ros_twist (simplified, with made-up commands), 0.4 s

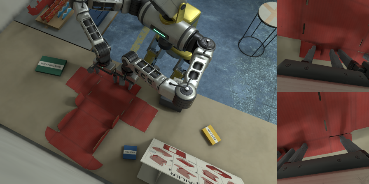R 406 -112 15, 9 1 -100, 19 -98 0, 108. L 379 10 28, 19 -5 -98, 19 -98 9, 47. Base. Camera 696 413 990, -31 -30 -90, -68 73 -1

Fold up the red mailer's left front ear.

right_twist: {linear: {x: 0.000, y: 0.000, z: 0.017}, angular: {x: 0.00, y: 0.00, z: 0.00}}
right_gripper: {position: 0.110}
left_twist: {linear: {x: -0.002, y: 0.034, z: 0.149}, angular: {x: 0.06, y: 0.07, z: 0.00}}
left_gripper: {position: 0.089}
cmd_vel: {linear: {x: 0.000, y: 0.000}, angular: {z: 0.000}}
